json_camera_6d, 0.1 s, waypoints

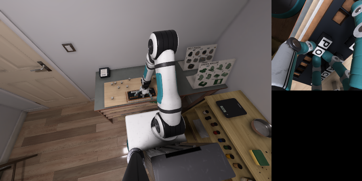R 86 43 979, 0 50 87, 20 -85 49, 17, tips 0 -17 146, 90 -29 145, 10 15 147, -9 12 145, -89 -29 145. Base. Head -10 60. Camera 1747, 0 -50 -87
{"arm": {"position": [0.086, 0.043, 0.979], "rotation": [-0.981, -0.170, 0.099, 0.196, -0.849, 0.490], "gripper": 0.017, "thumb": [0.000, -0.017, 0.146], "index": [0.090, -0.029, 0.145], "middle": [0.010, 0.015, 0.147], "ring": [-0.009, 0.012, 0.145], "little": [-0.089, -0.029, 0.145]}, "base": [0.000, 0.000, 0.000], "head": [-0.175, 1.046]}

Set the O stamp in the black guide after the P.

{"arm": {"position": [0.086, 0.036, 0.966], "rotation": [-0.981, -0.170, 0.099, 0.196, -0.849, 0.491], "gripper": 0.027, "thumb": [0.000, -0.023, 0.146], "index": [0.098, -0.032, 0.141], "middle": [0.014, 0.019, 0.147], "ring": [-0.013, 0.018, 0.146], "little": [-0.097, -0.032, 0.141]}, "base": [0.000, 0.000, 0.000], "head": [-0.177, 1.046]}
